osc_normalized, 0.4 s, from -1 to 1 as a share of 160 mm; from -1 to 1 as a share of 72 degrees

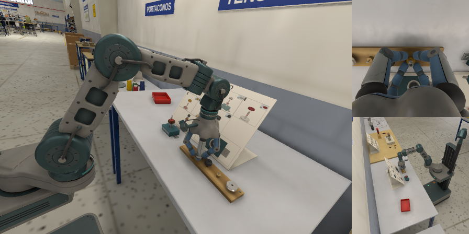R 557 -267 31, 0 0 -100, 80 61 0, 24, tips 0 -21 156, 22 0 156, 0 22 156, -21 0 156. Base. Camera 141 -557 415, 61 66 -44, 77 -63 12

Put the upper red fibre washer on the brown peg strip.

[0.003, 0.032, 0.267, 0.000, 0.000, 0.000, 0.54, 0.000, -0.024, 0.006, 0.021, 0.000, 0.006, 0.000, 0.015, 0.003, -0.018, 0.000, 0.003, 0.000, 0.000, 0.000]
